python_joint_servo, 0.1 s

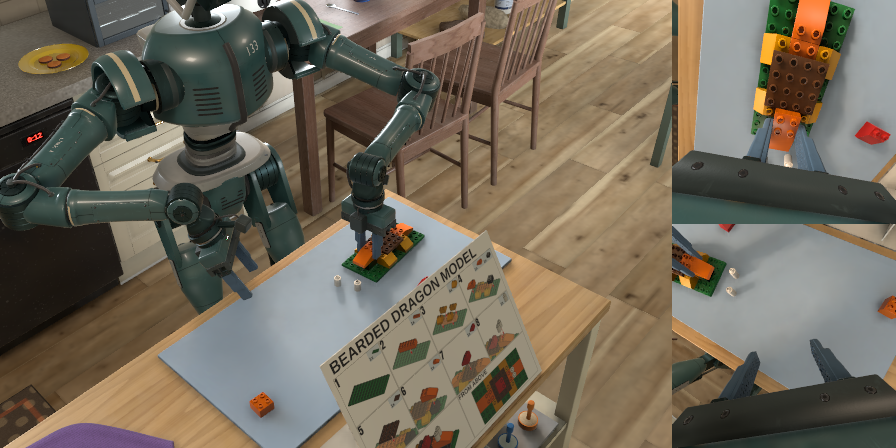R joints 69 62 -79 119 -105 61 6, 443 -182 122, 28 35 -89, 78 -63 0, 71. L joints 71 31 -86 95 -107 86 170, 459 108 55, 0 0 -100, 96 27 0, 30. Torso joints 440. Base. Camera 1428 -638 1088, -65 44 -62, 59 81 -4
right.servo_j([1.207, 1.087, -1.379, 2.085, -1.825, 1.072, 0.109])
right.gripper.move(0.071)
left.servo_j([1.247, 0.536, -1.498, 1.666, -1.860, 1.500, 2.974])
left.gripper.move(0.030)
torso.move(0.440)
base.move(0.000, 0.000, 0.000)

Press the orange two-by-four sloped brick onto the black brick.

right.servo_j([1.207, 1.087, -1.379, 2.084, -1.825, 1.072, 0.108])
left.servo_j([1.244, 0.535, -1.498, 1.659, -1.856, 1.497, 2.967])
left.gripper.move(0.000)
